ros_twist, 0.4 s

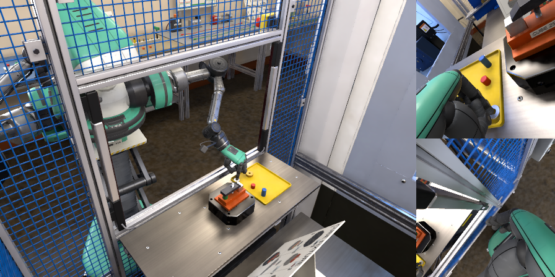R 280 -107 378, 19 79 -58, 35 -60 -72, 96, tips 15 -12 123, 21 106 124, 4 106 125, -13 107 122, -28 104 102. L 439 368 22, 16 7 -99, -89 -41 -17, 0, tips 21 -44 80, 18 -48 125, 6 -44 75, -10 -40 67, -23 -39 60. Base. Camera 1100 -258 821, -67 48 -56, 57 82 2

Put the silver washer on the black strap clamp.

right_twist: {linear: {x: 0.000, y: 0.000, z: 0.000}, angular: {x: 0.00, y: 0.00, z: 0.00}}
right_gripper: {position: 0.096}
right_thumb: {thumb_x: 0.000, thumb_y: 0.000, thumb_z: 0.000}
right_index: {index_x: 0.000, index_y: 0.000, index_z: 0.000}
right_middle: {middle_x: 0.000, middle_y: 0.000, middle_z: 0.000}
right_ring: {ring_x: 0.000, ring_y: 0.000, ring_z: 0.000}
right_little: {little_x: 0.000, little_y: 0.000, little_z: 0.000}
left_twist: {linear: {x: 0.002, y: 0.003, z: 0.000}, angular: {x: 0.00, y: 0.00, z: 0.00}}
left_gripper: {position: 0.000}
left_thumb: {thumb_x: 0.000, thumb_y: 0.000, thumb_z: 0.000}
left_index: {index_x: -0.002, index_y: 0.003, index_z: 0.000}
left_middle: {middle_x: 0.000, middle_y: 0.000, middle_z: 0.000}
left_ring: {ring_x: 0.000, ring_y: 0.000, ring_z: 0.000}
left_little: {little_x: 0.000, little_y: 0.000, little_z: 0.000}
cmd_vel: {linear: {x: 0.000, y: 0.000}, angular: {z: 0.000}}
